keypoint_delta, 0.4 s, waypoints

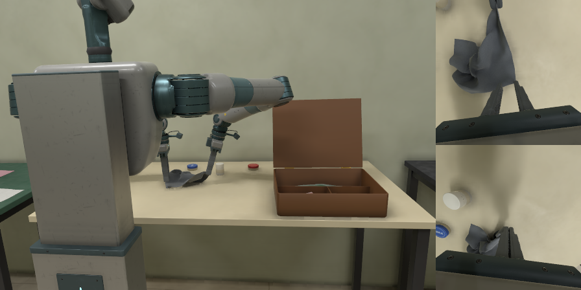R -62 471 1481, -29 96 3, 4 5 -100, 2. L -258 489 1475, 5 100 -1, 4 -1 -100, 33. Base. Camera 535, -1 23 97, 100 4 0

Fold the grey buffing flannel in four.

R499500500500500505501501496 L510528499498499501499499501 B500500500
